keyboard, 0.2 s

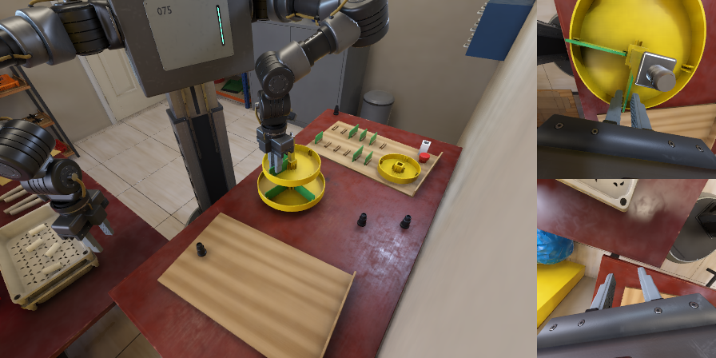R -438 539 388, 0 100 0, 11 0 99, 40. L -4 526 627, -1 100 0, 62 1 -78, 16. Base. Camera 679, -3 68 74, 100 5 0

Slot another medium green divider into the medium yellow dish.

L> d5 r17 s2
